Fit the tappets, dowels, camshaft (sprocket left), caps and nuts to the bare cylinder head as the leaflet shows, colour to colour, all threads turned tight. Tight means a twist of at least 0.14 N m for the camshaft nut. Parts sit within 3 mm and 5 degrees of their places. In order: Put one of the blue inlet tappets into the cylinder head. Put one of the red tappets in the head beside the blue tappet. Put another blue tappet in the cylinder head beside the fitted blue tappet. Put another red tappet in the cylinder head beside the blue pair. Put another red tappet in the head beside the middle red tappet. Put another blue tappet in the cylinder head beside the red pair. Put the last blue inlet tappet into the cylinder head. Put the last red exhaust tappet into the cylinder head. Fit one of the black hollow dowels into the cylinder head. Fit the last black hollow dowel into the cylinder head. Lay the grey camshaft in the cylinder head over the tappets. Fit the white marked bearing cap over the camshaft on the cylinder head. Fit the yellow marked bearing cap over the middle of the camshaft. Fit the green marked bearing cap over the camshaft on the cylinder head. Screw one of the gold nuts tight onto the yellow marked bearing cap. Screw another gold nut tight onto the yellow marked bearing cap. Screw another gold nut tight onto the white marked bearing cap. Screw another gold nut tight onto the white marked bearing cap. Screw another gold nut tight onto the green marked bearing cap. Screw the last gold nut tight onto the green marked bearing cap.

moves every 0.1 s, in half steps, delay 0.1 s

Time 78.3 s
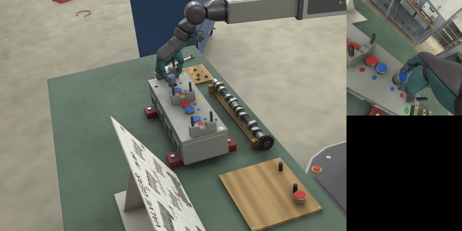C533 R481681584500600500404500471024t514528622i524567623m506567623r492528564l483531556e531632598

R500510500
R500508502
R498508502
R498508502
R498512502
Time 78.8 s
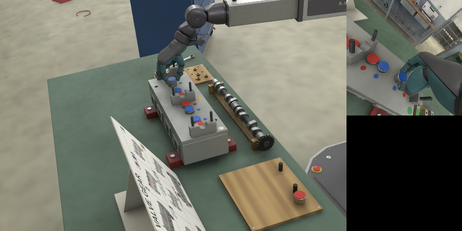C533 R481684583500600500404500471024t514528622i524567623m506567623r492528564l483531556e531635598

R500516500
R500510500
hold
hold
Rt501506498i500497499m500496499r500500499
Rt501500500i500501500m500499500r500499500l501500500
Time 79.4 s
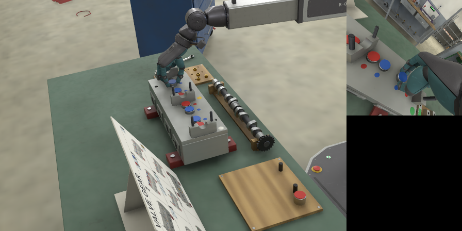C533 R481687584500600500404500471024t514528622i524567623m506567623r492528564l483531556e531637598

Rt500499500m500501500r499500500l500500499
R498498500i500501500r500500499l499500500
R500490500t499500500i500501500m500501500l500500501
R500480500t500499500i500501500m500501500l500500501
R500474498t500495500i500505500m500505500r500500502l501500502
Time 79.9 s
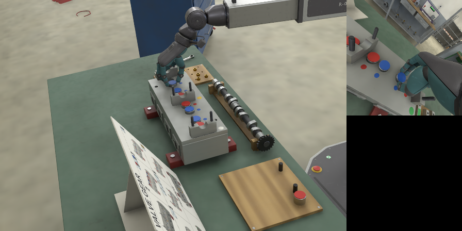C533 R481685583500600500404500471027t514526622i524569623m506568623r492528564l483531556e531636598

R503474494t501493500i500506500m500507500r500501505l500499505
R512468481502500500500r500501505l500500506
R520460466r499502509l499501510
R530452449502500500500
R540450436502498500500r499502506l500501505
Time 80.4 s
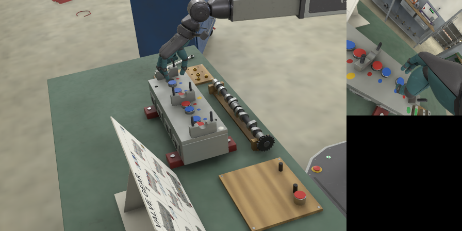C533 R484675578499600501404500471041t515520622i524575623m506575623r492530573l482531564e534629594

R548460423504498500500m501500500l500501502
R552474416r500501502l500501502
R555484414502498500500l500501502
R555492414502498502500l500501502
R555498414504500500500
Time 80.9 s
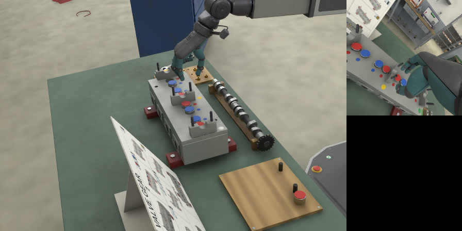C533 R499667556498600504405499470041t515519622i524575623m507575623r491531578l482532569e547621575

R555500414504500500500l500500502
R555502412502498500500
R555502412502498500500
R555500414502498500500
R555500412502498500500
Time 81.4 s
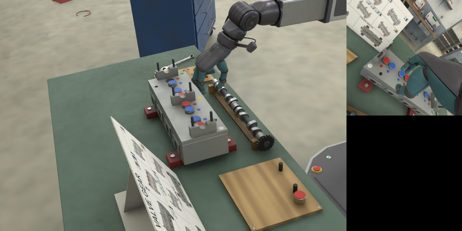C533 R515667531497600508405499469041t515519622i524575623m507575623r491531578l482532570e562621554

R553500414504498500500
R555500414
R555500414502500498500
R555500414502498500500
R555500412502498500500
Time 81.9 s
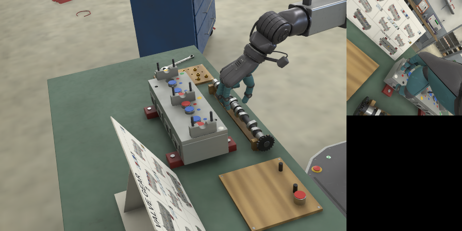C533 R530667507496599511405500468041t515519622i524575623m507575623r491531578l482532570e575621532

R555502414502498500500
R552510416504498500500
R552520418
R550534419502500500500
R548548423502500500500
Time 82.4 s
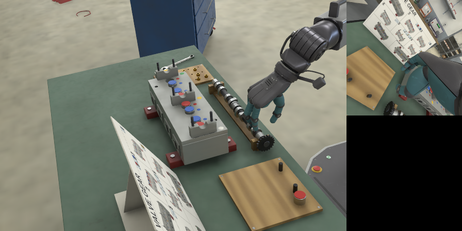C533 R546671483495599514406500467041t515519622i524575623m507575623r491531578l482532570e588623510

R545560431502498500500
R542566435502498500500
R538570438502498500500
R535570442502498500500
R530560453
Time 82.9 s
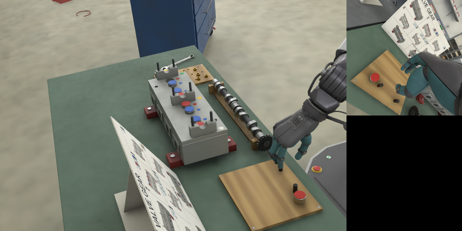C533 R558688464494598517406500466041t515519622i524575623m507575623r491531578l482532570e598637491

R522550464502500500500
R515536478
R505520489
R502510496
hold
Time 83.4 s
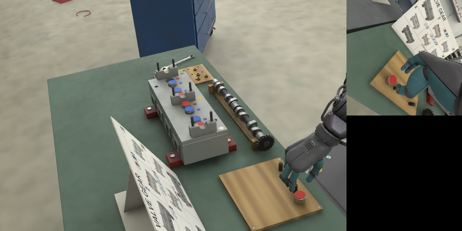C533 R563699456493598519406500466041t515519622i524575623m507575623r491531578l482532570e603647482

hold
hold
R498516502498498498500
R498534504
R498536502
R498530502
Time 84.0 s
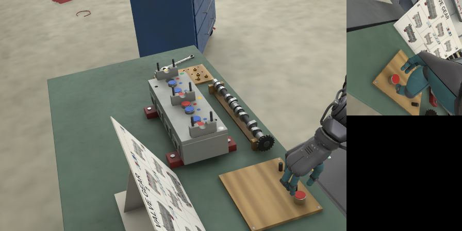C533 R563703456494598518406501465041t515519622i524575623m507575623r491531578l482532570e603651483

R500528502
R498524502
R498512502
R498504502
hold
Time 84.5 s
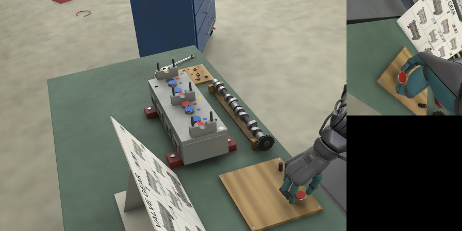C533 R563710456494598518406500465041t515519622i524575623m507575623r491531578l482532570e603657483

hold
Rt500502500i500499500m500498500
Rt500505500i500496500m500494500
Rt500509500i500493500m500491500
Rt500511500i500490500m500492500
Rt500506500i500491500m500494500
Rt500498500i500498500m500499500
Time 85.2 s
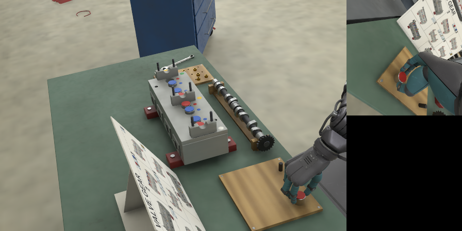C533 R563710456494598518406500465027t515526622i524569623m507568623r491531578l482532570e603657483

Rt501505498m499496498r500500499l501500500
Rt502512496i499498499m499495498r500499496l501499497
R500498502t502516495i499495499m499493497l502499496
R500492502r500499496
R498482500t501513496i499493498m500493497r500499496l502500496
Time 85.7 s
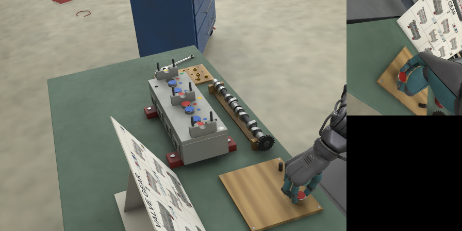C533 R563710456494598518406500465025t515528622i524568623m506566623r491531576l482531568e603657483

R498468500r500499496l501499496
R498454502m500493498r500499496l501499496
R498434502i499493499r500499496l501499496
R498416502r500499496l501500497
R498400502t500513497r500499496
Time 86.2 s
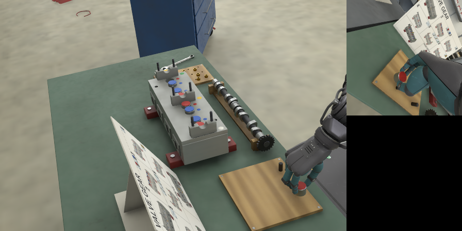C533 R563699456494598518406501465024t515528621i524568622m506566623r492529571l484530561e603648483

R498396502r500499496l500500498
R495396507
R488402517t501513496r500500496l500501499
R476416535
R466438552
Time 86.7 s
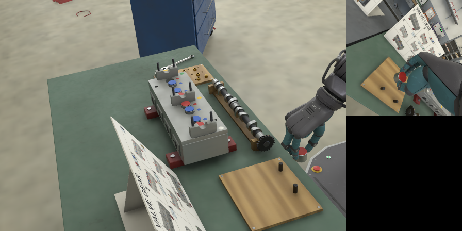C533 R562671458494598517406500465024t515528622i524568623m506566623r492528567l483530558e602624484

R455462571r500500497l501500500
R446482584
R443492590
R443498592
R441500592
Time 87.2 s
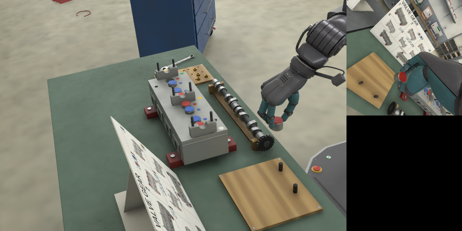C533 R550662477494598517406501465024t515528622i524568623m506566623r492528565l484531556e592616502

R443500590
R443500590
R443500592
R441500592
R443498590
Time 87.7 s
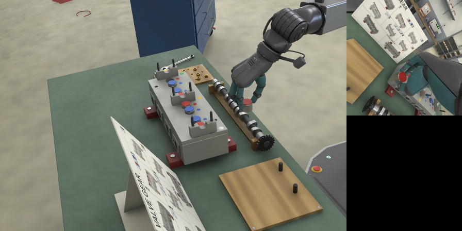C533 R534662503494598517406501465024t515528622i524568623m506566623r492528565l484531556e580616524

R443498590
R443500592
R443500592
R443500592
R443498590
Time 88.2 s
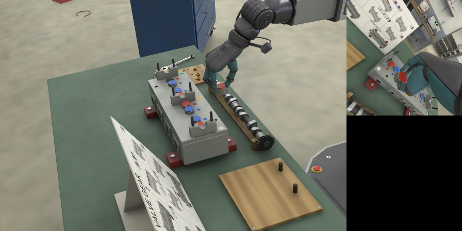C533 R518662528494598517406501465024t515528622i524568623m506566623r492528565l484531556e567616545

R443500592
R443500592
R443500590
R443500590
R445500590
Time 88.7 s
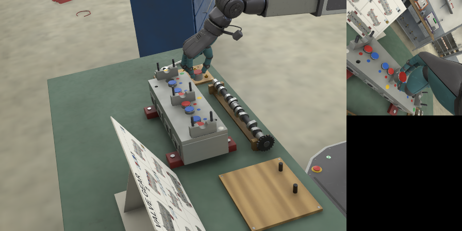C533 R502662553494598517406500465024t515528622i524568623m506566623r492528565l484531556e553616566

R443500590
R443500590
R443502590
R445506588
R452518577
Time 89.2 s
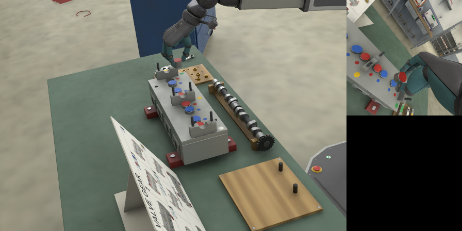C533 R487662577494598517406500465024t515528622i524568623m506566623r492528565l484531556e539616587

R462532562
R478548536
R490560515
R496556503t500513496l500500501
R500548502
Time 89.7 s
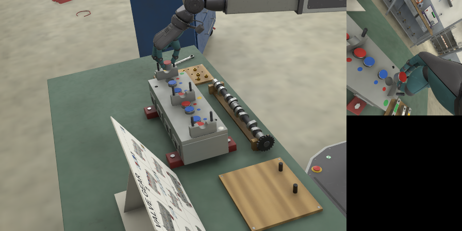C533 R478673591494598517406500465024t515528622i524568623m506566623r492528565l484531556e531625598

R500526500
R500508500
hold
hold
R502512502
